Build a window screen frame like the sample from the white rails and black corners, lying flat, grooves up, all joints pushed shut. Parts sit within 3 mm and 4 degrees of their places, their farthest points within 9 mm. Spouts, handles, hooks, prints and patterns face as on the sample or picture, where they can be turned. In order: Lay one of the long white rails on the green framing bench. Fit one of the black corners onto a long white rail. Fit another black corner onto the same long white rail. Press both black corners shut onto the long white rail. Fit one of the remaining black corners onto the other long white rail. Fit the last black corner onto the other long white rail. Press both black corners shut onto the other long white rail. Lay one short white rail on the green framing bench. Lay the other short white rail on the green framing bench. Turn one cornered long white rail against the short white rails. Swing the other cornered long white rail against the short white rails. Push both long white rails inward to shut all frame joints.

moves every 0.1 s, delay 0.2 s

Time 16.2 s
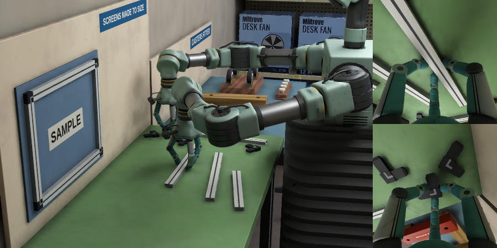C518 R483671763500600500472500596025t500479646i518510646m482510646e551611786 L499676687500600500404500528033t500528646i519487645m481487645e524623622

Lt500507501
L501498500i503499501m496499501
L501489500t500501500i501500500m499500500
R503498500500501501500 L502478501501499501500t500494499i496503499m504503499
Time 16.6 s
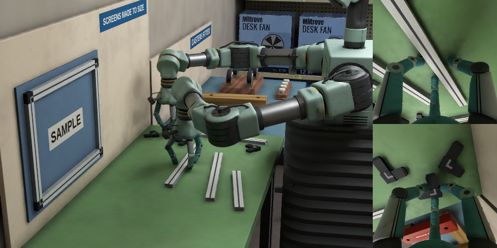C518 R483671763500600500472500596025t500479646i518510646m482510646e551611786 L499676687500600500404500528051t500538646i527484646m473484646e524623622

R512495503500505505500 L502469510503495505500t500490498i490505497m510505497
R524492506501510511500 L502468522505490509500t500490498i490506497m510506497e496484509
R537489509501514515500 L501472536507486512500t500501501i504498501m496498501e495486519
R546486511501516516500 L501477546509485513500t500503502i509495503m491495503e495487525
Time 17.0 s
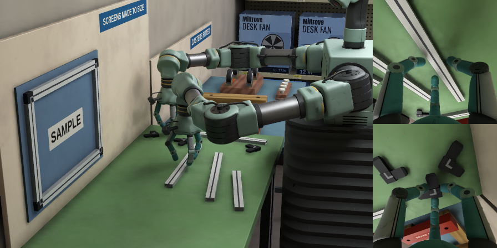C518 R484671763499600500473499596025t500479646i518510646m482510646e552611788 L499672688499600500404499527044t500534645i524486645m476486645e524621622

R551485513500517516500 L501483551512484513500e496491527
R552485513500517516500e546512545 L500487552513484512500e497492527
R553486512499517516500 L500491552515484512500i501499500e498495527
R553486511499517514500 L500494552516485510500e499498528
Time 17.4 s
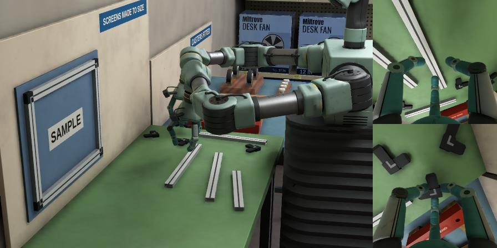C518 R496667767482598503490495599025t500479646i518510646m482510646e565614805 L498664701485599508402484511049t500533647i528484647m472484646e522616628

R552486511499517510500 L500497553515485506500e500499534
R552486512498517505500 L499500553512485502500e502500539
R551486512497516501500 L498503553510485498500e504504544
R549487512496516499500 L498507551509486497500e506508546
